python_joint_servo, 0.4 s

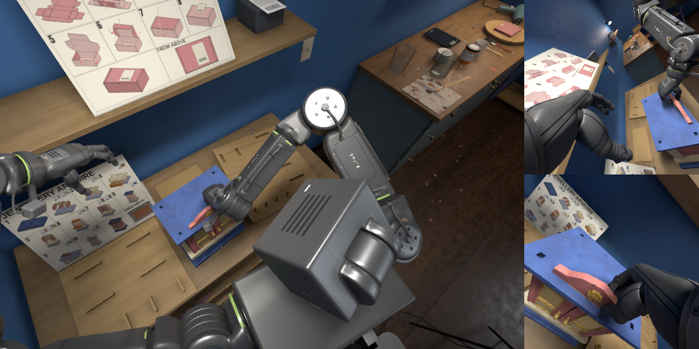R joints 116 2 -114 119 63 -69 114, 400 92 336, 2 0 -100, 98 21 2, 7, tips 13 27 104, 21 46 105, 5 47 105, -8 34 50, -17 32 45. L joints 129 75 -95 99 127 -77 -25, 451 300 590, 10 -15 -98, -55 82 -18, 66, tips 13 0 105, 20 -78 106, 5 -79 105, -8 -33 55, -18 -33 50. Torso joints 911. Base. Camera 46 138 1069, 46 -27 -85, -46 -89 4
right.servo_j([2.033, 0.027, -1.990, 2.076, 1.104, -1.200, 1.996])
right.gripper.move(0.007)
right.move_thumb(0.013, 0.027, 0.104)
right.move_index(0.021, 0.046, 0.105)
right.move_middle(0.005, 0.047, 0.105)
right.move_ring(-0.008, 0.034, 0.050)
right.move_little(-0.017, 0.032, 0.045)
left.servo_j([2.249, 1.310, -1.665, 1.724, 2.218, -1.351, -0.443])
left.gripper.move(0.066)
left.move_thumb(0.013, 0.000, 0.105)
left.move_index(0.020, -0.078, 0.106)
left.move_middle(0.005, -0.079, 0.105)
left.move_ring(-0.008, -0.033, 0.055)
left.move_little(-0.018, -0.033, 0.050)
torso.move(0.911)
base.move(0.000, 0.000, 0.000)

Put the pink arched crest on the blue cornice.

right.servo_j([2.031, 0.026, -1.991, 2.076, 1.102, -1.199, 1.997])
right.gripper.move(0.014)
right.move_thumb(0.013, 0.023, 0.104)
right.move_index(0.023, 0.052, 0.105)
right.move_middle(0.004, 0.053, 0.106)
right.move_little(-0.017, 0.032, 0.046)
left.move_little(-0.017, -0.033, 0.050)
